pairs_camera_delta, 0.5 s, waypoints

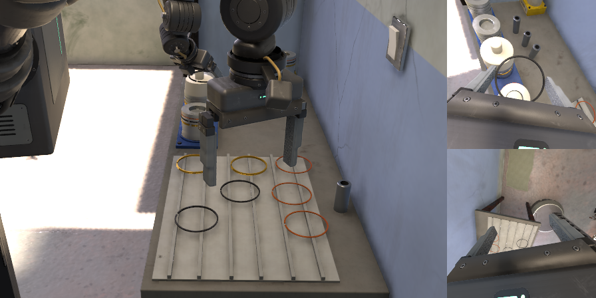R 37 21 647, -2 88 47, -90 19 -39, 110. L -57 -227 1487, 36 34 87, 85 26 -45, 100. Base. Camera 700, 2 -88 -47

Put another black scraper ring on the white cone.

R: position x=+0 y=+0 z=+0 | L: position x=-21 y=-43 z=+94 rotation rx=+0.3 ry=-9.0 rz=-4.8 grip=-1 | base forward=+0 left=+0 turn_left=+0.0
